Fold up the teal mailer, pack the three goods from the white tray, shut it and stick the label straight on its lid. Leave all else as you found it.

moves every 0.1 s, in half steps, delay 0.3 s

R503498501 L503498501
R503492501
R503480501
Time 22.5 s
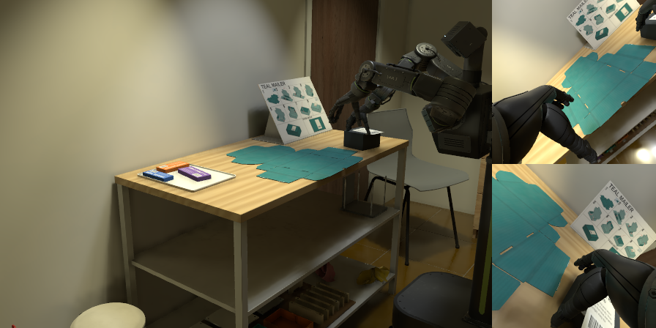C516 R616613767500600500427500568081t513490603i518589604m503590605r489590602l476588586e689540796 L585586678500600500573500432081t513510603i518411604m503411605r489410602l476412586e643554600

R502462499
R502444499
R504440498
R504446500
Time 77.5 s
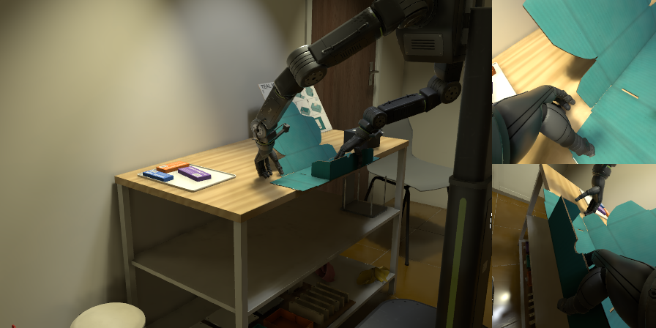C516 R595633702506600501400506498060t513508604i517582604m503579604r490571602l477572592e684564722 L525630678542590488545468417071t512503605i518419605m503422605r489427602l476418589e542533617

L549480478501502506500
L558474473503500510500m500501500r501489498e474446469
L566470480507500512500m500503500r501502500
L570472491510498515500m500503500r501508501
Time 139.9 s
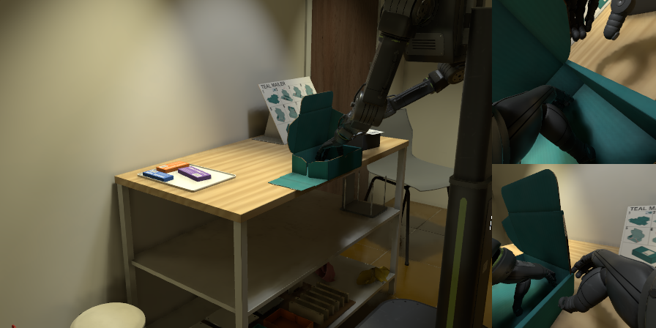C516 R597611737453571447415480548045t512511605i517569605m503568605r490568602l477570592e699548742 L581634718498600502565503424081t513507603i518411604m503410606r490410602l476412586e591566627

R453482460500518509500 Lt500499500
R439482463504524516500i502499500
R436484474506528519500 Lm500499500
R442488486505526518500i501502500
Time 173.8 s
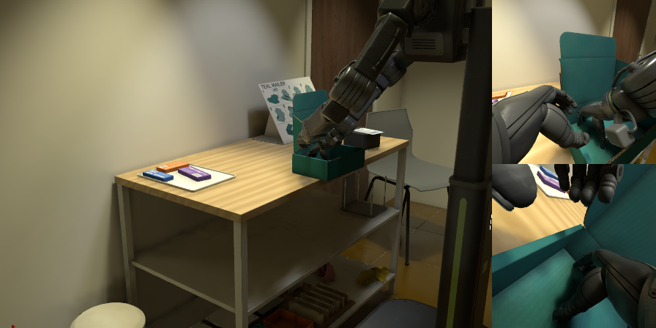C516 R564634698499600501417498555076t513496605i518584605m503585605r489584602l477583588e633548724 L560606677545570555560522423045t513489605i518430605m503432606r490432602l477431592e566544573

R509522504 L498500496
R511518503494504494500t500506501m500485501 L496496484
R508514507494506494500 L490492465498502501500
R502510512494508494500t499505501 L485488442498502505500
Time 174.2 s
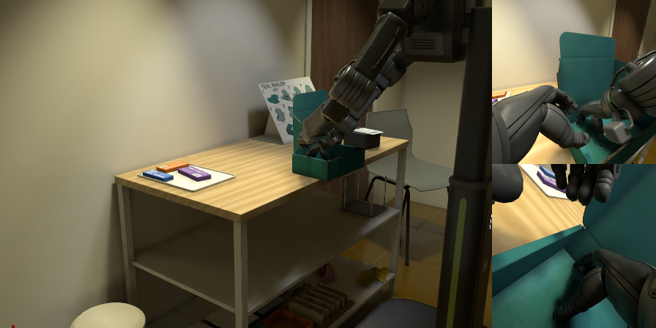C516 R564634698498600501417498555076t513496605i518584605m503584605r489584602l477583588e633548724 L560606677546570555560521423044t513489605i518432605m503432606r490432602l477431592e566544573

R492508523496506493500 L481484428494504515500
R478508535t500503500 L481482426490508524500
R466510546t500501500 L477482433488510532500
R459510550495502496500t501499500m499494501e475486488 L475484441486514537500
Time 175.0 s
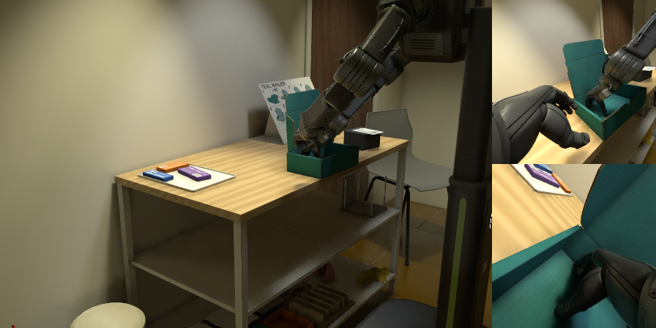C516 R557633705500600500419500559068t512499605i518584605m504575606r489581603l477583588e630546724 L553601658534582546549526417044t513489605i518432605m503432606r490432602l477431592e567533561

R491508516m499505501r500502500e501508486 L483492459487512534500
R501506506m499506500r500501500 L486492471489508526500
R508496502m500507501r500499500 L492496481493506517500
R514484497t500499500m500508500
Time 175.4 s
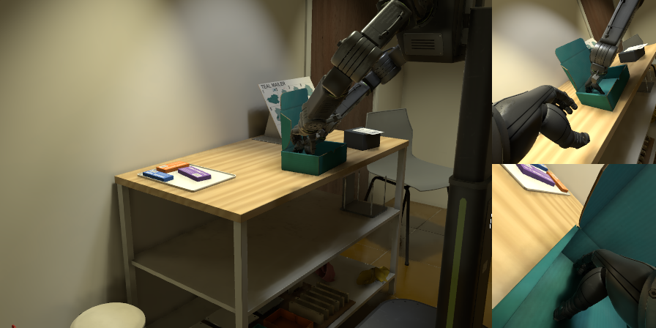C516 R551633711500600500419500559071t512496605i518584605m503576605r489585602l477583588e627545721 L549600648514592535535529411044t513489605i518432605m503432606r490432602l477431592e565523556

R522466495m500507500
R531444494
R544426497m500500499
R553414501e534468579
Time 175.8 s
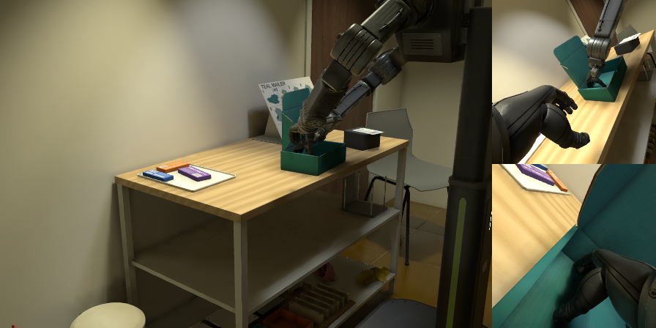C516 R552632711501600499419501559076t512495604i518584605m503583606r489584602l477583588e628546722 L546599645506595532529529409044t513489605i518432605m503432606r490432602l477431592e565519554

R557408505e530458581
R557412508e527452574 L502498499
R549424507e525458559
R539442504e519470540
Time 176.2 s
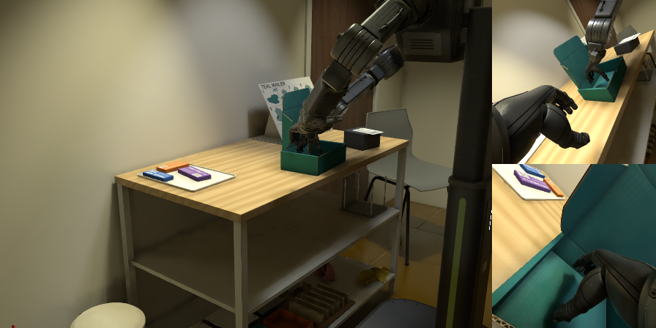C516 R559620711501600499419501559076t512495604i518584605m503584605r489584602l477583588e634542734 L547599645506595532529529409044t513489605i518432605m503432606r490432602l477431592e565519554

R528462501
R516480500
hold
hold
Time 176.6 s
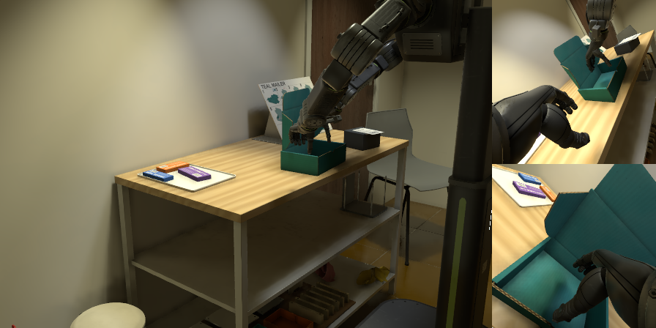C516 R567607711501600499419501559076t512495604i518584605m503584605r489584602l477583588e638535744 L546599645506595532529529409044t513489605i518432605m503432606r490432602l477431592e565518554

hold
hold
hold
R507498501 L506498499
R509498500 L508498498
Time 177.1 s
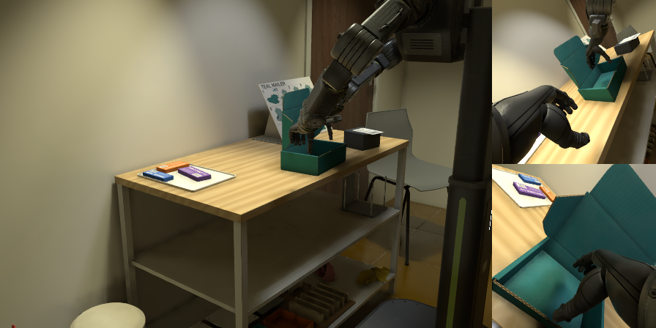C516 R568606712502600499419502559076t512495604i518584605m503584605r489584602l477583588e639534746 L546599645506595532529529409044t513489605i518432605m503432606r490432602l477431592e565518554

hold
hold
L502498499
L502498499
hold
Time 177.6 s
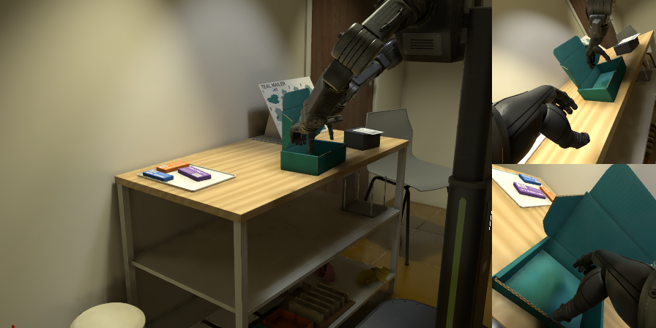C516 R568606711501600499419502559076t512495604i518584605m503584605r489584602l477583588e640534746 L547599645506595532529529409044t513489605i518432605m503432606r490432602l477431592e565518554

R506498503t500498500i500501500m500502500r500502500l499502499
R515492508
R531486515501498502500
R555476527503496505500
R578466539504492507500e570474553
R595458549504490507500e589462563
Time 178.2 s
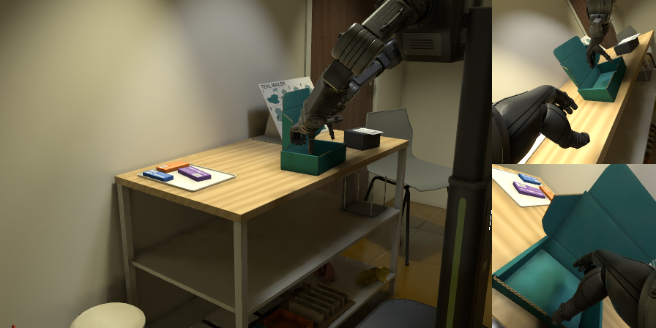C516 R570605712502600499419502559080t512493604i518585605m503585605r489586602l477584588e641534747 L547599645507595532529529409044t513489605i518432605m503432606r490432602l477431592e565518554

R605454555504490507500e606454565
R610452556504490507500e617452557
R613452557505490509500e627448549
R613450557505490509500e635442538
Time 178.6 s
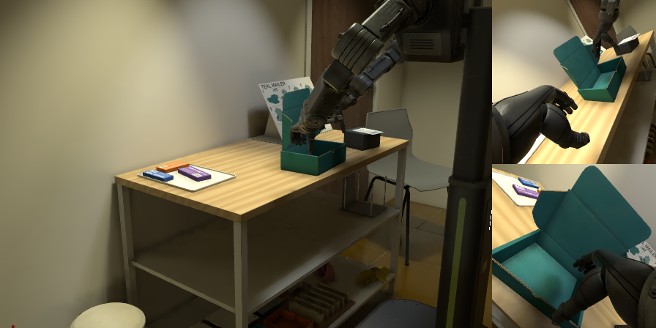C516 R582599719498600501417497555080t512493604i518585605m503585605r489586602l476584588e651530755 L547599645507595532529529409044t513489605i518432605m503432606r490432602l477431592e565518554

R613450557505490509500e644438526
R613452557504490507500e653432513
R613452557505490509500e659428496
R611452558505490509500
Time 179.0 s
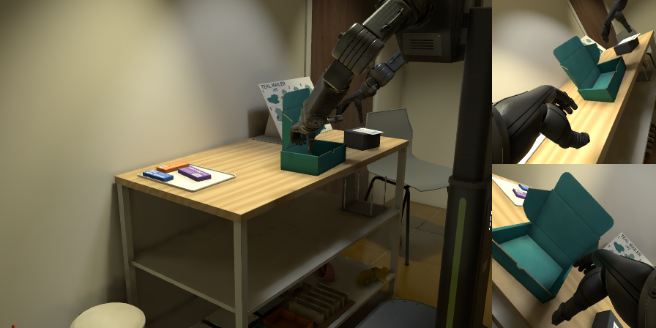C516 R601591729492600504414491550080t512493604i518585605m503585605r489586602l476584588e672522764 L547599645507595532529529409044t513489605i518432605m503432606r490432602l477431592e565518553

R613452557505490509500
R613450557505490509500
R613450557505490509500
R611452558505490509500
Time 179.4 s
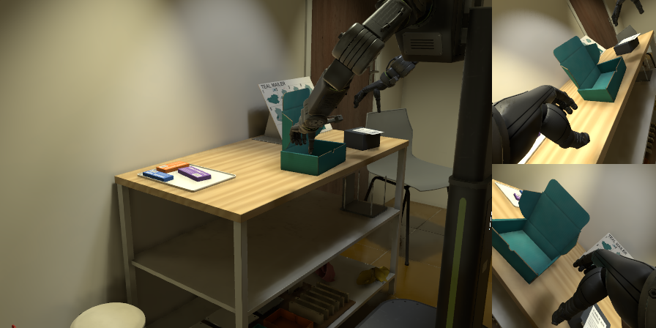C516 R619583738487599506412485544080t512493604i518585605m503585605r489586602l476584588e699510764 L547599645506595532529529409044t513489605i518432605m503432606r490432602l477431592e565518554

R609452554504490507500
R603456551504492507500
R591460546504492507500
R569470535503494505500
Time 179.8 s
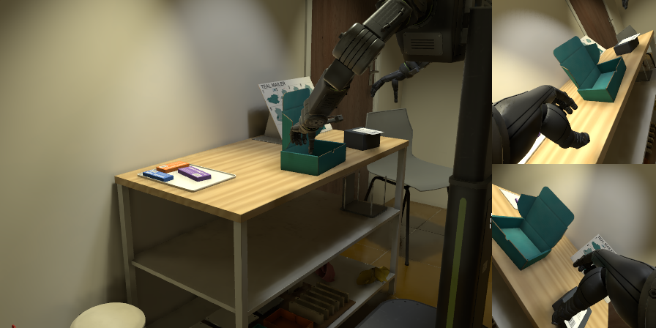C516 R638574748481598507410479539080t512493604i518585605m503585605r489586602l476584588e726496751 L547599645506595532529529409044t513489605i518432605m503432606r490432602l477431592e565518554

R546480525502496504500
R523490513
hold
R503500501
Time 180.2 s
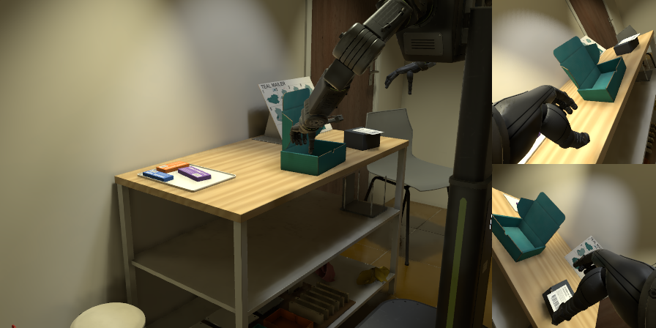C516 R652568756477597508409475534080t512493604i518585605m503585605r489586602l476584588e740485735 L547599645506595532529529409044t513489605i518432605m503432606r490432602l477431592e565518554

hold
hold
hold
hold
R499500498
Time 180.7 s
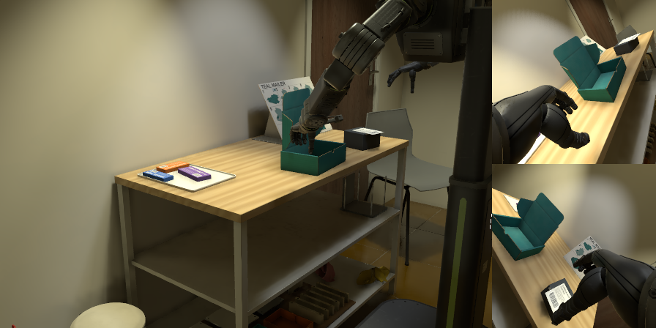C516 R654567757476597509409475534080t512493604i518585605m503585605r489586602l476584588e742484731 L547599645506595532529529409044t513489605i518432605m503432606r490432602l477431592e565518554

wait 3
B501502502
B506510511
B513523525
R491498496 B520536539
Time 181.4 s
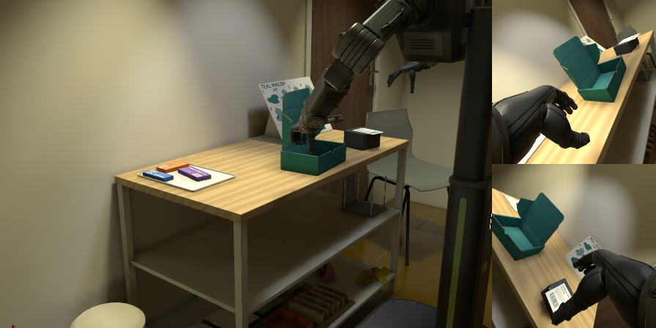C516 R654567757476597509409475534080t512493604i518585605m503585605r489586602l476584588e742484732 L547599645506595532529529409044t513489605i518432605m503432606r490432602l477431592e565518554

B525546549
B528551554
B527550553
B523543546
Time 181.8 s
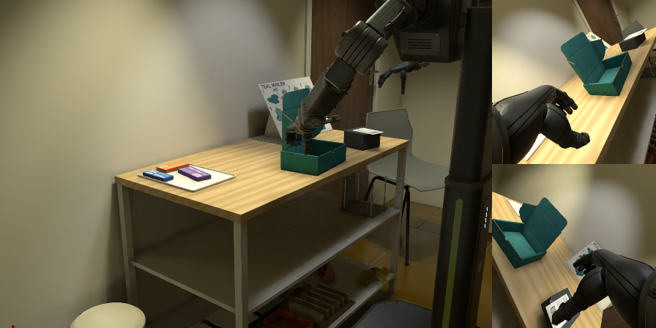C516 R640567754475597507408474528080t512493604i518585605m503585605r489586602l476584588e727484734 L540598635504595532535529411044t513489605i518432605m503432606r490432602l477431592e562519545

B517532534
B510517519
hold
B500500501
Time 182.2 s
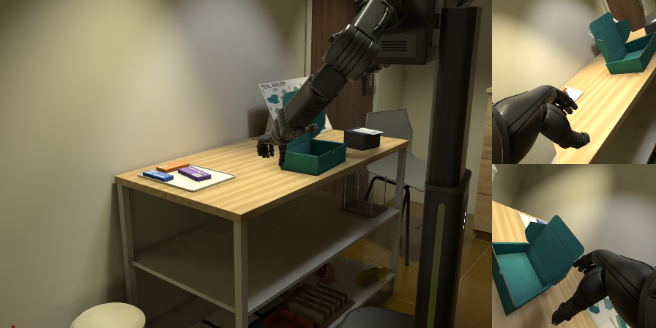C516 R599567740476597504404476514080t512493604i518585605m503585605r489586602l476584588e692484734 L518600608500595533548529417044t513489605i518432605m503432606r490432602l477431592e556518523

R506502506 B500501501
B501502503
B502504504
B503505505
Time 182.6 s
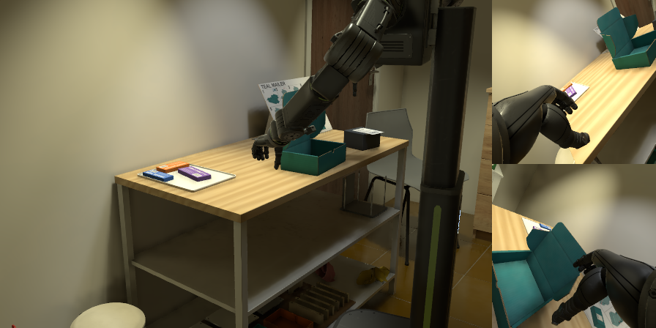C516 R593567737475597503404475511080t512493604i518585605m503585605r489586602l476584588e684484733 L517599602498595532550529419044t513489605i518432605m503432606r490432602l477431592e555518518

B504506506
B504506507
B504507507
B504507508
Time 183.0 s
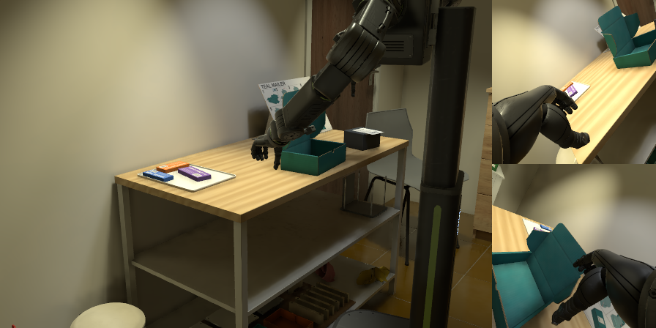C516 R590567735475597502404475510080t512493604i518585605m503585605r489586602l476584588e681484734 L515599600498595532551529419044t513489605i518432605m503432606r490432602l477431592e556518517

B505508509
B505509510
B505509510
B505509510
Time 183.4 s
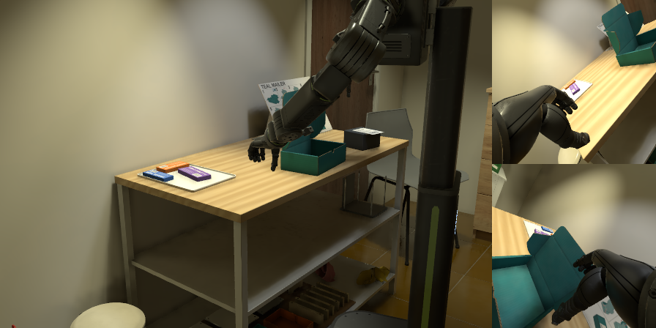C516 R585567733475597502403475508080t512493604i518585605m503585605r489586602l476584588e676484733 L513599597497595532553529420044t513489605i518432605m503432606r490432602l477431592e555518513

B506510510
B506510510
B506510511
B506509511
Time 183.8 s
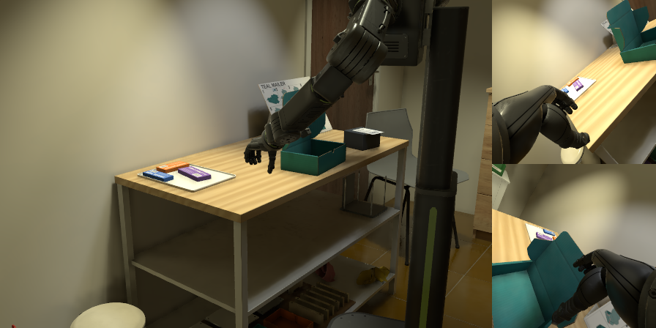C516 R578567730475597501403475505080t512493604i518585605m503585605r489586602l476584588e670484732 L510599591497595532555529422044t513489605i518432605m503432606r490432602l477431592e555518509

B506510511
B505509510
B505509510
B505508509
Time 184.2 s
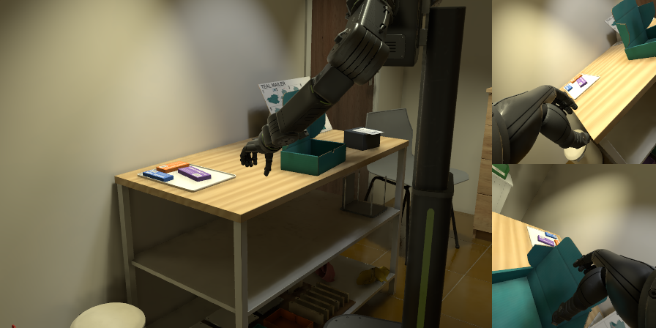C516 R571567726475597500403475502080t512493604i518585605m503585605r489586602l476584588e662484731 L507599585496595532558529424044t513489605i518432605m503432606r490432602l477431592e554518505

B505508509
B504508508
B504507507
B504506506
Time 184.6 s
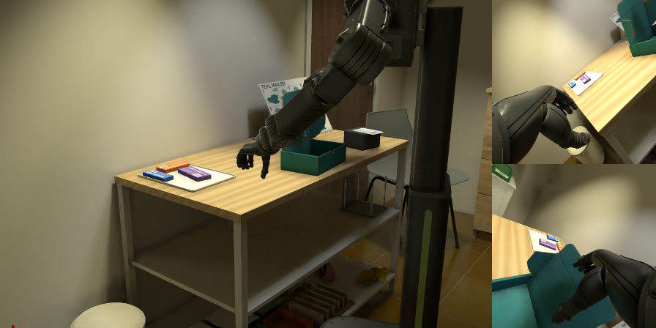C516 R565567722475597500403475499080t512493604i518585605m503585605r489586602l476584588e656484730 L505599579495595532560529425044t513489605i518432605m503432606r490432602l477431592e554518500

B503505506
B502505505
B502504504
B502503503
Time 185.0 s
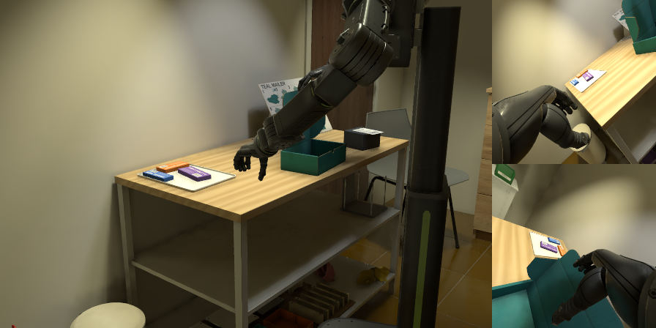C516 R560567719475597499403475497080t512493604i518585605m503585605r489586602l476584588e651484729 L503599575494595532561529427044t513489605i518432605m503432606r490432602l477431592e554518497

hold
B501501501
hold
hold
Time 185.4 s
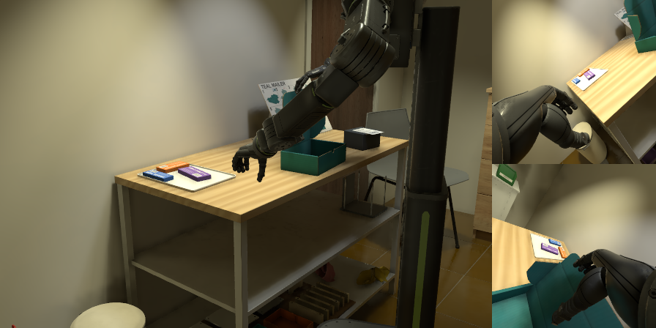C516 R557567717475597499403475496080t512493604i518585605m503585605r489586602l476584588e648484728 L502599572494595532562529427044t513489605i518432605m503432606r490432602l477431592e554518495

B500500501
B500501501
B501501502
B501502502
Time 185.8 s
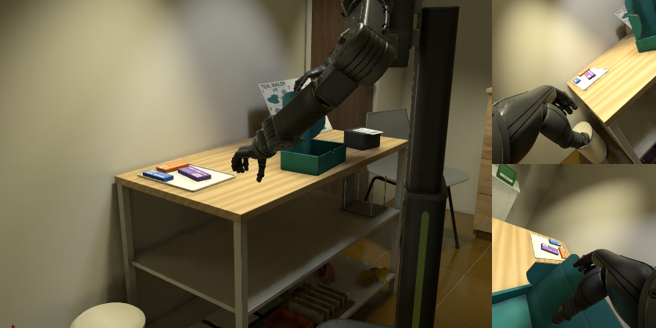C516 R557567717475597499403475496080t512493604i518585605m503585605r489586602l476584588e647484728 L502599572494595532563529427044t513489605i518432605m503432606r490432602l477431592e554518495

B501502502
B501503502
B502503503
B502503504
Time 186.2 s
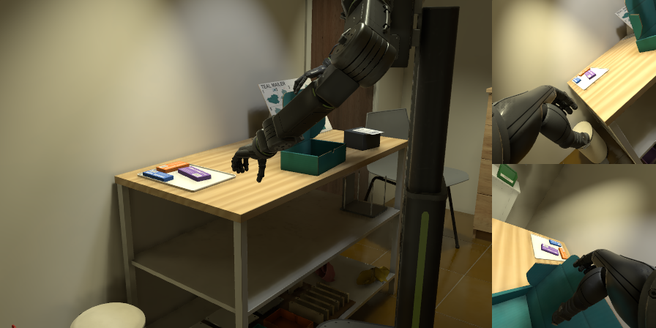C516 R556567716475597499403475495080t512493604i518585605m503585605r489586602l476584588e646484728 L502599571493595532563529428044t513489605i518432605m503432606r490432602l477431592e554518494

B502503504
B502503504
B502504504
B502504504
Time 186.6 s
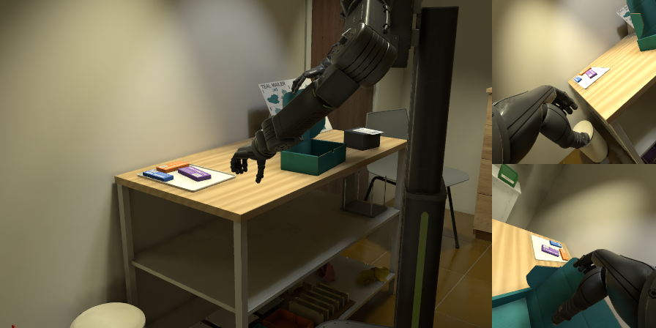C516 R554567715475597498403475494080t512493604i518585605m503585605r489586602l476584588e644484727 L501599569493595532563529428044t513489605i518432605m503432606r490432602l477431592e554518493

B502504504
B503504504
B503504505
B503505505
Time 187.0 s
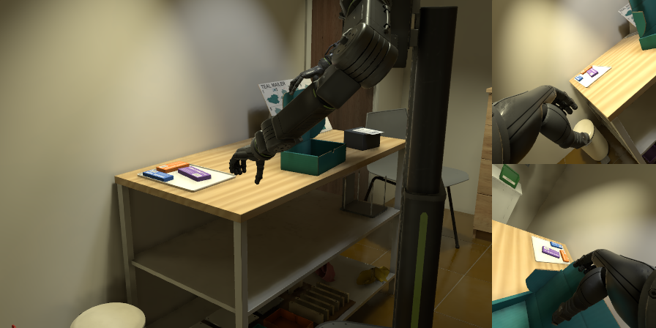C516 R552567713475597498403475493080t512493604i518585605m503585605r489586602l476584588e642484726 L501599567493595532564529429044t513489605i518432605m503432606r490432602l477431592e554518491

B503505505
B503505505
B503504506
B503505506
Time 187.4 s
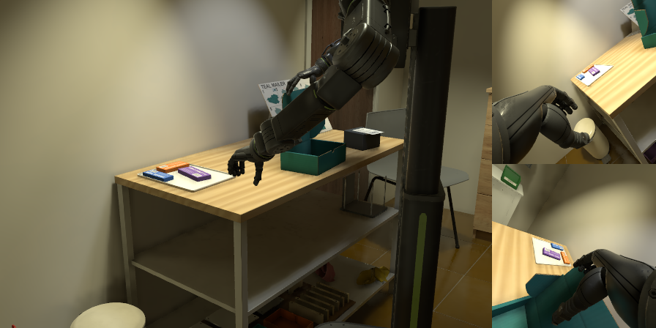C516 R549567711475597498404475492080t512493604i518585605m503585605r489586602l476584588e639484725 L499599564492595531565529430044t513489605i518432605m503432606r490432602l477431592e554518489

B503505505
B503505505
B503505505
B502505506
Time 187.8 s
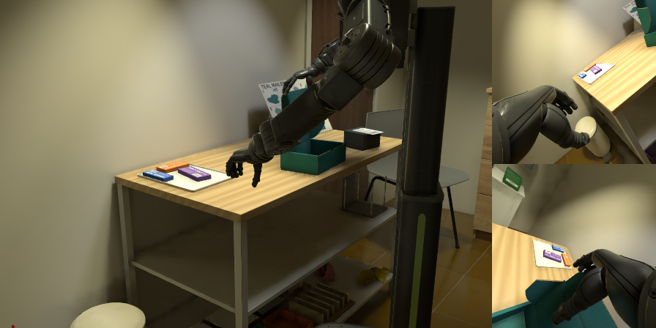C516 R545567708475597497404475490080t512493604i518585605m503585605r489586602l476584588e635484724 L498599561492595531566529431044t513489605i518432605m503432606r490432602l477431592e554518487

B502505505
B503505505
B503505505
B503504505
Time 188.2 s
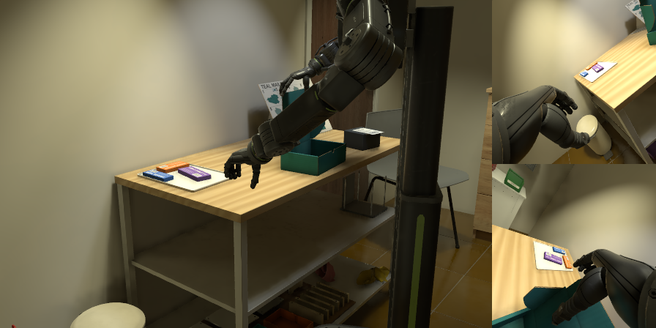C516 R542567706475597497404475489080t512493604i518585605m503585605r489586602l476584588e632484723 L497599558491595531567529432044t513489605i518432605m503432606r490432602l477431592e555518485

B503504505
B503504505
B502504505
B502504504
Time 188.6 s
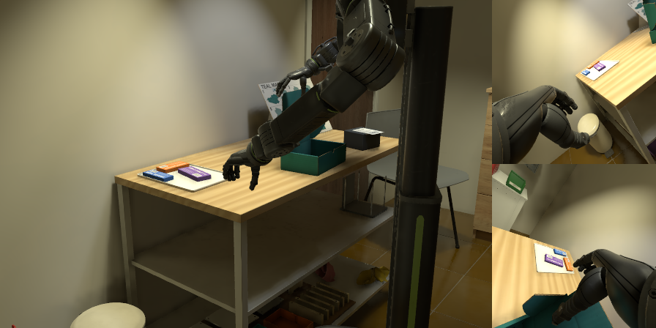C516 R539567703475597497404475488080t512493604i518585605m503585605r489586602l476584588e628484722 L497599555491595531568529433044t513489605i518432605m503432606r490432602l477431592e555518482

B502504504
B502503503
B502503503
B502503503
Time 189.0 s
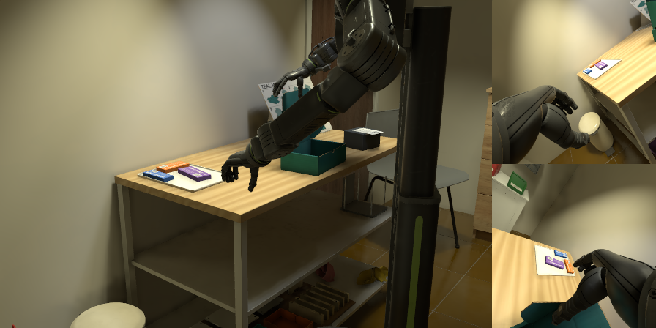C516 R536567701475597496404475486080t512493604i518585605m503585605r489586602l476584588e625484721 L496599552490595531569529434044t513489605i518432605m503432606r490432602l477431592e555518480

B501503503
B501502503
B501502502
B501501502
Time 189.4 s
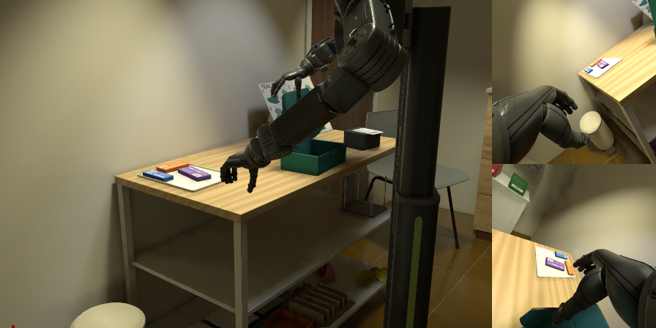C516 R534567700475597496404475485080t512493604i518585605m503585605r489586602l476584588e623484720 L495599550490595531570529434044t513489605i518432605m503432606r490432602l477431592e555518479

B501501501
hold
B500501501
hold
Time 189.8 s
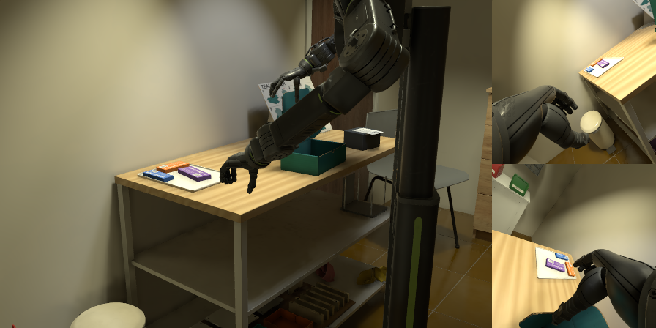C516 R533567699475597496404475485080t512493604i518585605m503585605r489586602l476584588e622484720 L495599549490595531570529435044t513489605i518432605m503432606r490432602l477431592e555518478

B503505506
B509515516
B516529530
B522540543
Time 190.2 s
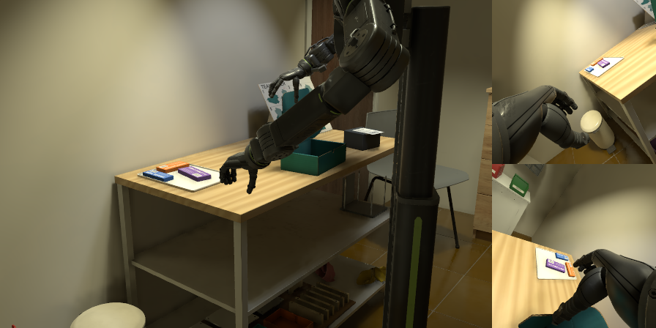C516 R533567698475597496404475484080t512493604i518585605m503585605r489586602l476584588e621484720 L495599548490595531570529435044t513489605i518432605m503432606r490432602l477431592e556518478

B527549553
B530555558
B530557559
B528554557
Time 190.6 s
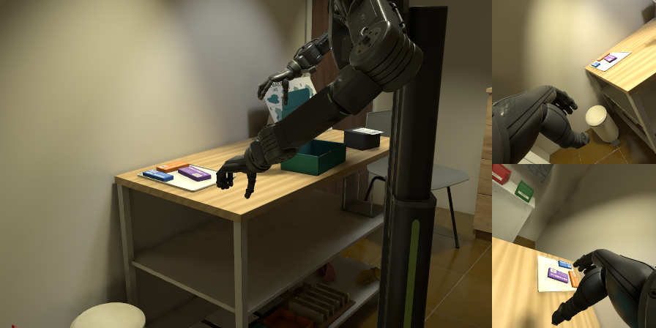C516 R519567686475597493406474477080t512493604i518585605m503585605r489586602l476584588e604484713 L493598533487595529575529440044t513489605i518432605m503432606r490432602l477431592e558519466

B525547552
B521538542
B515527529
B508514515
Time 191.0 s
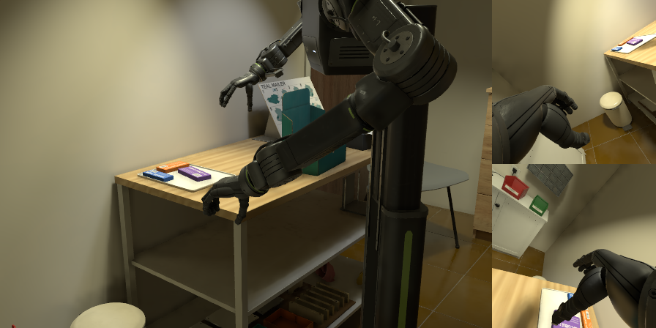C516 R488567650477597490411475462080t512493604i518585605m503585605r489586602l476584588e570484693 L488599495483595528584528454044t513489605i518432605m503432606r490432602l477431592e564518442

hold
hold
hold
hold
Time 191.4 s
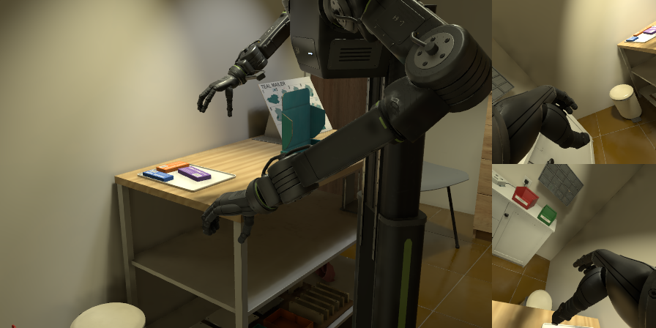C516 R476567629478597488415475454080t512493604i518585605m503585605r489586602l476584588e553484680 L489599475480594526588529462044t513489605i518432605m503432606r490432602l477431592e570518429

hold
hold
hold
hold
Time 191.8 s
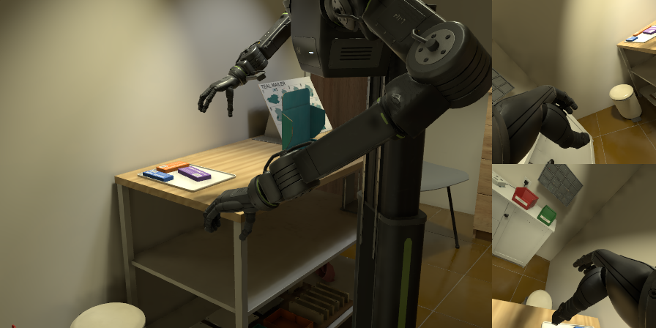C516 R476567631478597488415475454080t512493604i518585605m503585605r489586602l476584588e553484680 L490598477480595525588529462044t513489605i518432605m503432606r490432602l477431592e570518430

hold
L501500502
R500508500e500510500 L500508500e500510500
R501522497e500524500 L502522499e500522500
